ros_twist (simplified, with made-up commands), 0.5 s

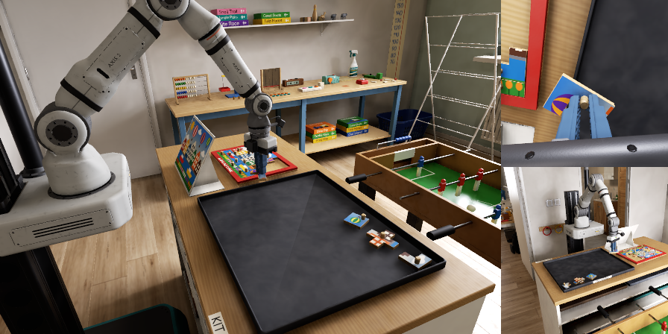R 585 18 82, 0 0 -100, 34 -94 0, 10. Base. Camera 235 -861 536, 30 85 -42, 93 -36 -5

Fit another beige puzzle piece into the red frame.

twist: {linear: {x: 0.116, y: 0.155, z: 0.000}, angular: {x: 0.00, y: -0.01, z: -1.15}}
gripper: {position: 0.000}
cmd_vel: {linear: {x: 0.000, y: 0.000}, angular: {z: 0.000}}
